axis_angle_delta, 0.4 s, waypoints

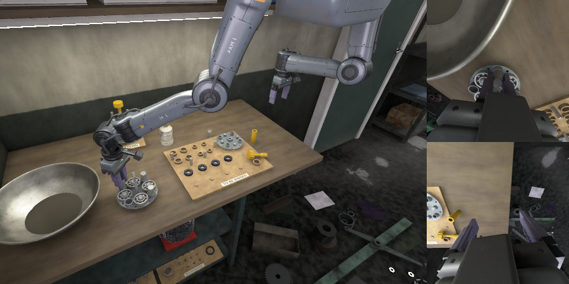R 274 -281 1001, 0 0 -100, 0 -100 0, 94. L 319 560 881, -1 0 -100, 58 -82 -1, 22. Base. Camera -345 695 1519, 60 -53 -60, -63 -77 4

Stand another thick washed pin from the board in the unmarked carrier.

right position: 0.0 0.0 0.0
left position: 0.0 0.1 -0.6; gripper: 0.0
base: 0.0 0.0 0.0
